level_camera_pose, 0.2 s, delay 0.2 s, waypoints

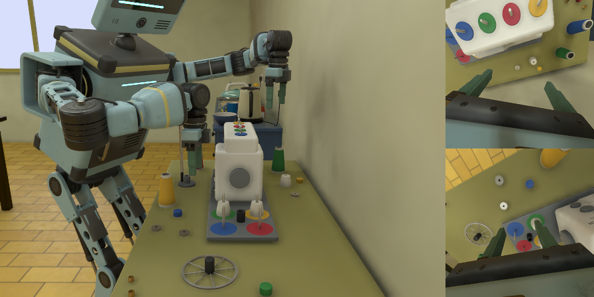R -78 333 988, 1 100 -1, 17 1 99, 60. L 188 181 1254, 0 100 0, 48 0 88, 110. Base. Camera 517, 0 27 96, 100 0 0
R481583497501600499517501599060 L547545564500600500548500588110 B500500500

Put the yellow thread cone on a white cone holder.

R472580508501600499516501599060
